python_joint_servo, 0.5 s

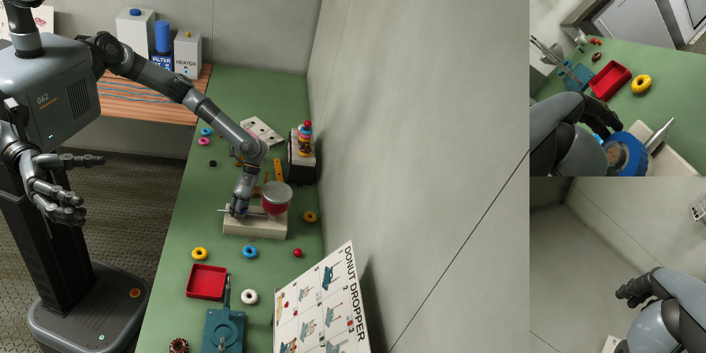R joints -15 69 49 144 -143 66 -42, 488 -322 663, 93 37 -3, 37 -93 1, 96, tips 17 -13 122, 29 106 123, 6 107 125, -18 107 121. L joints 31 47 -39 73 94 -65 -76, 559 263 101, 0 0 -100, -11 99 -1, 70, tips 17 -4 124, 28 -90 125, 6 -90 125, -13 -40 67. Torso joints 833. Base. Camera 912 -717 1171, -20 73 -66, 92 36 12
right.servo_j([-0.267, 1.209, 0.859, 2.510, -2.503, 1.145, -0.727])
right.gripper.move(0.096)
right.move_thumb(0.017, -0.013, 0.122)
right.move_index(0.029, 0.106, 0.123)
right.move_middle(0.006, 0.107, 0.125)
right.move_ring(-0.018, 0.107, 0.121)
left.servo_j([0.542, 0.821, -0.680, 1.266, 1.647, -1.139, -1.332])
left.gripper.move(0.070)
left.move_thumb(0.017, -0.004, 0.124)
left.move_index(0.028, -0.090, 0.125)
left.move_middle(0.006, -0.090, 0.125)
left.move_ring(-0.013, -0.040, 0.067)
torso.move(0.833)
base.move(0.000, 0.000, 0.000)

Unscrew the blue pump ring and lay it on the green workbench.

left.servo_j([0.541, 0.821, -0.679, 1.267, 1.646, -1.138, -1.330])
left.gripper.move(0.038)
left.move_thumb(0.017, -0.026, 0.122)
left.move_index(0.026, -0.075, 0.124)
left.move_middle(0.006, -0.077, 0.123)
left.move_ring(-0.013, -0.040, 0.065)
